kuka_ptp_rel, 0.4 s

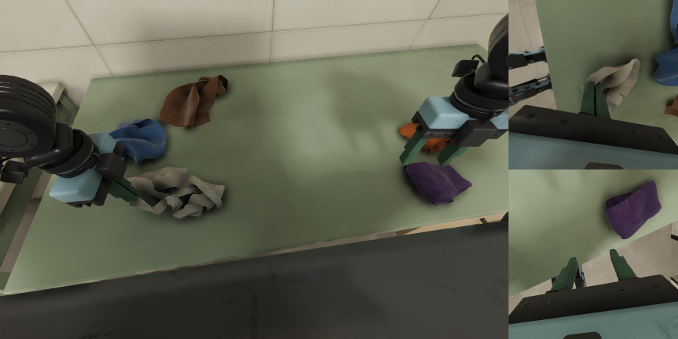R joints 141 77 -109 126 99 -96 61, 372 -370 949, -10 -5 -99, -21 -97 7, 60. L joints 102 56 -74 128 88 -91 154, 397 209 903, -2 -13 -99, 99 -10 0, 2. Torso joints 391. Base. Head -8 58. Camera 188 -10 1279, 52 -7 -85, -14 -99 0

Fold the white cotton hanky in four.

R: PTP_REL {A1 -1.12, A2 -5.52, A3 1.83, A4 -5.46, A5 8.20, A6 1.90, A7 13.35}
L: PTP_REL {A1 2.93, A2 -0.25, A3 2.92, A4 -1.99, A5 7.10, A6 1.27, A7 -1.64}
L: GRIP(0.0)
